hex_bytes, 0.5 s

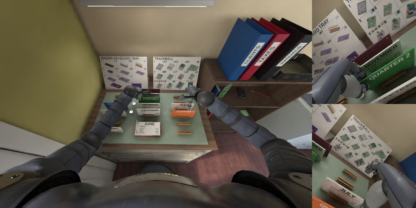R 212 541 435, 0 98 19, 1 -19 98, 96, tips 15 -19 119, 21 113 120, 4 114 121, -13 114 118, -27 106 101. L -121 628 498, 3 100 0, -1 0 -100, 0, tips 15 -39 124, 21 -54 126, 4 -54 125, -13 -48 122, -27 -50 109. Base. Head 0 54. Camera 716, 0 81 58, 100 0 0

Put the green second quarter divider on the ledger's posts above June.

B5875D6D945880F80200080080080080080080080080080080080080080080080083281137C7B48027FBFFF800800800800800800800800800800800800800800800800800800800800
